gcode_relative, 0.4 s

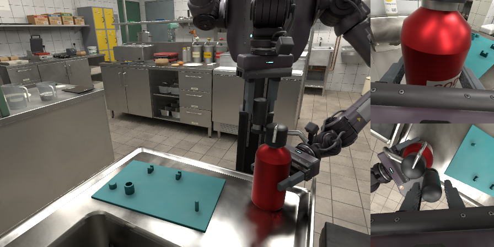R 497 -25 1125, 0 -1 -100, 39 -92 1, 42. L 511 12 946, 63 -75 -17, -77 -64 0, 84. Base. Camera 1043 -62 1299, -89 -24 -38, -25 97 -3

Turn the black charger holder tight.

T1 G91 G1 X0.8 Y0.0 Z-0.6 A0.3 B0.1 C-1.6 S20.0
T2 G91 G1 X0.0 Y0.0 Z0.0 A0.0 B0.0 C0.0 S60.1
